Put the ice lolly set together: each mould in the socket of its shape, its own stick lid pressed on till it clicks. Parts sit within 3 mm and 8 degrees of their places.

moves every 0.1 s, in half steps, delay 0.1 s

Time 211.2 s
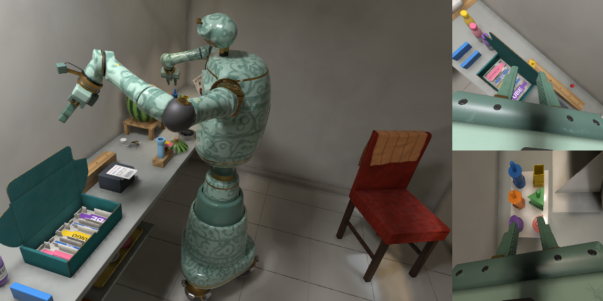C530 R428662740502584554600499497034e496598715 L380608476440579486478500598034e473586448

R475456444497464500500
R474458442497464500500
R474462442497464500500
R474464442497464500500
R473466441497464500500
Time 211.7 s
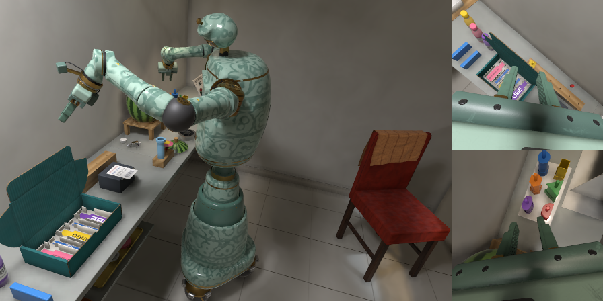C530 R421651724485585550595499531034e499597715 L380608476440579486478500598034e473586448

R472468436497462500500
R471472435498462501500
R473474434498464501500
R473476434497464500500
R472478432499464498500
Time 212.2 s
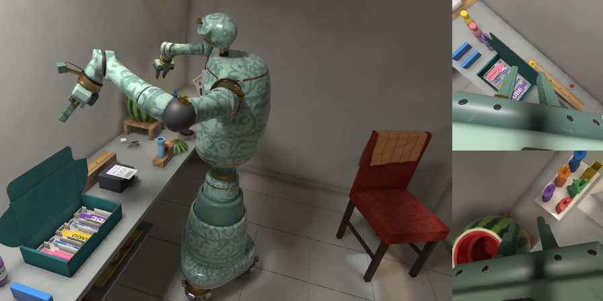C530 R413643707469586540579499562034e497597715 L380608476440579486478500598034e473586448

R470482430499462498500
R472484429499462498500
R472484429497464500500
R472484429497464500500
R473484431499464498500
